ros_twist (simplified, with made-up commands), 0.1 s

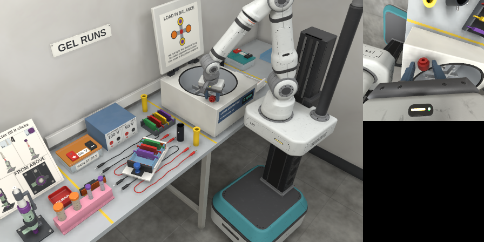R 268 -227 210, -26 -12 -96, 46 -89 -1, 44. Base. Camera 1206 674 1117, -49 -60 -63, -77 64 0

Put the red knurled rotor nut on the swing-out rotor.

twist: {linear: {x: -0.008, y: -0.004, z: 0.001}, angular: {x: 0.30, y: -0.67, z: -0.03}}
gripper: {position: 0.044}
cmd_vel: {linear: {x: 0.000, y: 0.000}, angular: {z: 0.00}}
